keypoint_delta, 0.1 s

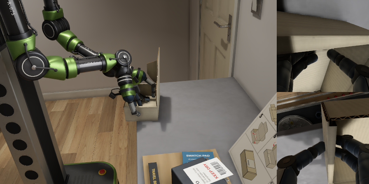R -54 601 927, 26 96 4, 8 -6 99, 3, tips 0 -2 141, 12 18 144, -12 18 144. L 2 617 1096, 48 87 -12, 87 -49 2, 14, tips 0 16 146, 12 -15 147, -12 -16 147. Base. Camera 1423, -4 47 88, 100 9 0

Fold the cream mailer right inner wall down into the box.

R501518504498500504497500495t500522487i500486496m500483494 L499508501513492498483508497t500500500i500466505m500500500 B500500500
